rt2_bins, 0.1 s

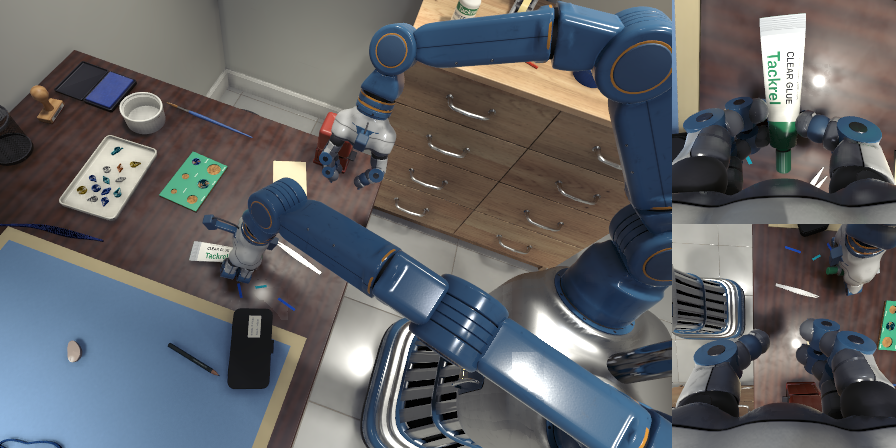R 560 -132 195, 4 47 -88, 100 -3 3, 26, tips 0 -25 116, 15 24 118, -15 24 118. L 713 23 30, 33 10 -94, 24 -97 -1, 22, tips 0 22 107, 15 -23 110, -15 -23 109. Camera 527 304 783, 3 -49 -87, -94 -31 14

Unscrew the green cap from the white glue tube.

0 129 131 129 128 128 128 196 128 128 128 128 128 128 128 128 128 126 129 137 116 133 142 240 128 128 128 128 128 128 128 128 128
